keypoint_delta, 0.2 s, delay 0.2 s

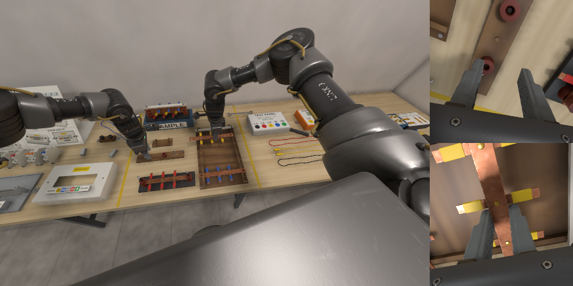R 2 562 466, 0 100 0, -13 0 99, 19. L -317 572 371, 1 100 -1, 32 -1 -95, 41. Base. Camera 641, 0 80 60, 100 0 0

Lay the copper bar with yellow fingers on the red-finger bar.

R439466436498501518503501480 L479507511499501500498500500 B500500500
